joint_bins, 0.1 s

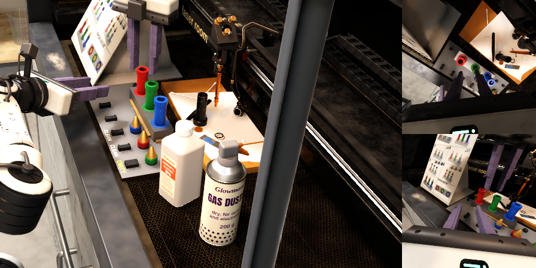R joints 66 -5 -102 107 -4 -59 -99, 349 292 78, 51 80 -32, 84 -54 0, 42. L joints 109 59 -99 101 -80 95 -72, 454 314 129, 0 0 -100, 92 -39 0, 36. Torso joints 283. Base. Camera 559 -793 726, 2 82 -57, 100 3 8

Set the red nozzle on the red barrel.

128 128 128 128 128 128 128 85 130 124 125 128 129 126 166 71 129 128 128 128
